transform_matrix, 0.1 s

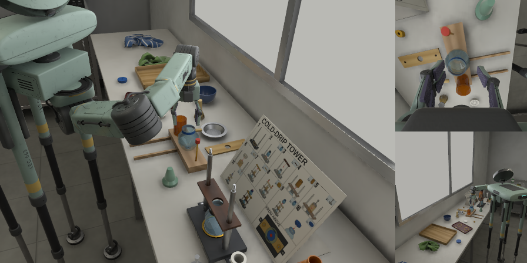R 503 241 166, 0 0 -100, -84 -54 0, 70. Base. Camera 903 -628 785, -31 76 -57, 92 40 4
matrix: 0.543 -0.840 0.004 0.503 -0.840 -0.543 -0.005 0.241 0.006 0.000 -1.000 0.166; gripper: 0.070
base: 0.000 0.000 0.000

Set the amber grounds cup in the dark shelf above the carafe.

matrix: 0.517 -0.856 0.003 0.469 -0.856 -0.517 -0.001 0.286 0.002 -0.002 -1.000 0.156
